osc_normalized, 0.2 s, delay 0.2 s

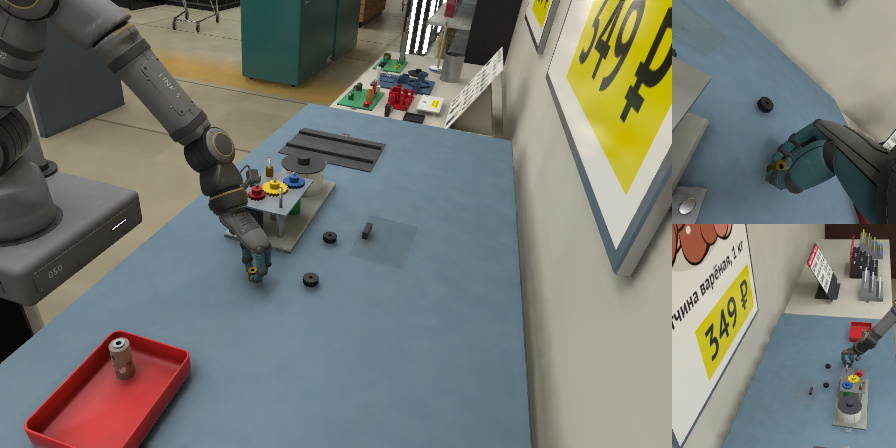R 485 74 18, 0 0 -100, 87 -50 0, 11, tips 13 25 105, 18 48 105, 4 49 105. Base. Camera 759 -486 528, -20 81 -55, 95 29 9

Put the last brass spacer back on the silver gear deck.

[0.000, 0.000, 0.000, 0.000, 0.000, 0.000, 1.00, 0.001, -0.002, 0.000, 0.000, -0.006, -0.005, 0.003, -0.007, -0.003, 0.000, 0.000, 0.000]
